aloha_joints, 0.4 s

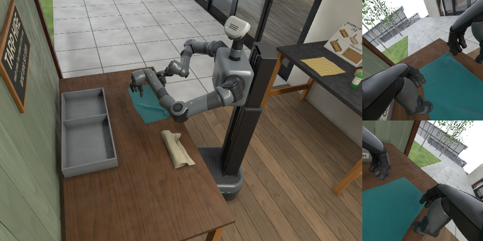R joints 44 61 -62 138 34 -115 134, 466 -183 115, 10 4 -99, 55 -84 2, 48, tips 17 15 123, 26 79 125, 6 79 124, -15 79 121. L joints 64 28 -57 85 75 -61 0, 600 -89 114, -10 -4 -99, -44 90 1, 49, tips 17 -14 124, 26 -79 124, 6 -79 125, -15 -79 121. Torso joints 624. Base. Camera 437 1238 1129, -7 -72 -69, -100 3 7
[1.116, 0.492, -0.992, 1.491, 1.307, -1.066, -0.006, 0.51, 0.017, -0.014, 0.124, 0.026, -0.079, 0.124, 0.006, -0.079, 0.125, -0.015, -0.079, 0.121, 0.760, 1.062, -1.081, 2.415, 0.593, -2.013, 2.335, 0.50, 0.017, 0.015, 0.123, 0.026, 0.079, 0.125, 0.006, 0.079, 0.124, -0.015, 0.079, 0.121, 0.624, 0.000, 0.000, 0.000]

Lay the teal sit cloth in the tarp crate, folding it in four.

[1.209, 0.353, -0.952, 1.206, 1.516, -1.137, -0.407, 0.51, 0.017, -0.014, 0.124, 0.026, -0.079, 0.124, 0.006, -0.079, 0.125, -0.016, -0.079, 0.121, 1.152, 1.020, -1.361, 2.321, 0.957, -2.000, 2.747, 0.50, 0.017, 0.014, 0.123, 0.026, 0.079, 0.125, 0.006, 0.079, 0.124, -0.016, 0.079, 0.121, 0.624, 0.000, 0.000, 0.000]
